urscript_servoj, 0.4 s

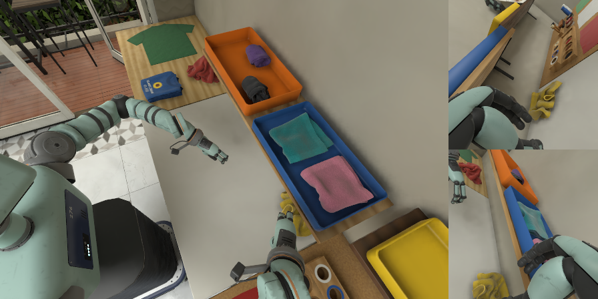R joints 83 74 -47 97 117 -74 19, 564 -217 1161, 17 8 -98, 69 70 18, 44, tips 13 11 105, 18 67 105, 3 68 105. L joints 52 56 -39 113 73 -56 23, 538 106 988, 32 -17 -93, -58 74 -33, 24, tips 13 -21 105, 18 -58 106, 3 -58 105. Torso joints 244. Base. Camera 405 -239 1696, 21 46 -86, 92 -39 1
servoj([1.4452, 1.2912, -0.8268, 1.6882, 2.0501, -1.2913, 0.3253]) # right
rq_move(116) # right
set_thumb([0.013, 0.011, 0.105]) # right
set_index([0.018, 0.067, 0.105]) # right
set_middle([0.003, 0.068, 0.105]) # right
servoj([0.9018, 0.9742, -0.6747, 1.9750, 1.2747, -0.9834, 0.4080]) # left
rq_move(178) # left
set_thumb([0.013, -0.021, 0.105]) # left
set_index([0.018, -0.058, 0.106]) # left
set_middle([0.003, -0.058, 0.105]) # left
set_torso([0.244])
set_base([0.000, 0.000, 0.0000])

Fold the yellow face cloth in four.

servoj([1.4619, 1.2768, -0.8362, 1.6898, 2.0383, -1.2993, 0.3465]) # right
rq_move(117) # right
set_middle([0.003, 0.067, 0.105]) # right
servoj([0.8890, 0.9883, -0.6667, 1.9749, 1.2868, -0.9660, 0.3884]) # left
rq_move(180) # left
set_thumb([0.012, -0.021, 0.104]) # left
set_base([0.000, -0.042, -0.0005])
